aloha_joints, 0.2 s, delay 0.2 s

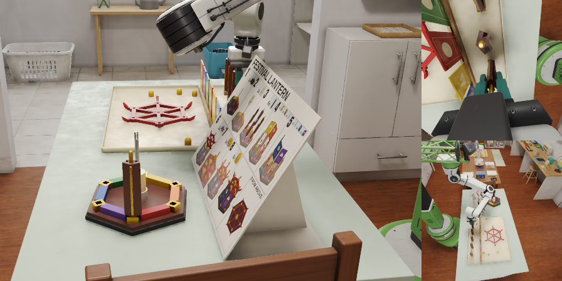R joints -5 61 107 123 -57 -93 -30, 453 -270 114, 0 0 -100, -100 2 0, 22. Torso joints 513. Base. Camera 768 1096 557, -15 -91 -39, -99 15 2
[-0.095, 1.063, 1.872, 2.139, -0.991, -1.616, -0.516, 0.24, 0.513, 0.000, 0.000, 0.000]

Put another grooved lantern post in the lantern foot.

[-0.086, 1.095, 1.787, 2.206, -1.058, -1.689, -0.561, 0.00, 0.513, 0.000, 0.000, 0.000]
